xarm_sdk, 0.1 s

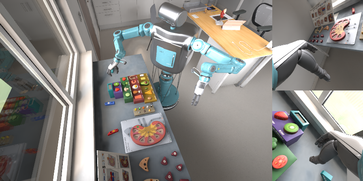R 532 -327 123, 0 1 -100, 88 -48 -1, 48, tips 15 15 124, 24 78 125, 6 79 125. L 459 406 243, 0 0 -100, -96 -26 0, 96, tips 15 12 123, 21 -106 124, 4 -106 125. Base. Camera 1118 420 1032, -47 -39 -79, -60 80 -4
right.set_servo_cartesian([532.4, -327.4, 122.8, -179.7, -0.2, 61.4])
right.set_gripper_position(426)
right.move_thumb(14.7, 15.3, 124.4)
right.move_index(24.1, 78.4, 125.2)
right.move_middle(6.3, 78.6, 125.4)
left.set_servo_cartesian([458.7, 406.1, 243.0, -179.9, -0.3, -74.8])
left.set_gripper_position(850)
left.move_thumb(15.2, 12.0, 123.1)
left.move_index(21.2, -105.7, 124.2)
left.move_middle(4.1, -106.2, 125.3)
base.move(0.0, 0.0, 0.0)

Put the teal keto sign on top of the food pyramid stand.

right.set_servo_cartesian([508.9, -373.5, 119.8, -179.8, 0.0, 51.2])
right.set_gripper_position(431)
right.move_thumb(14.7, 15.3, 124.5)
right.move_index(24.1, 78.3, 125.3)
right.move_middle(6.2, 79.3, 125.3)
left.set_servo_cartesian([458.6, 406.2, 243.0, -180.0, -0.2, -74.8])
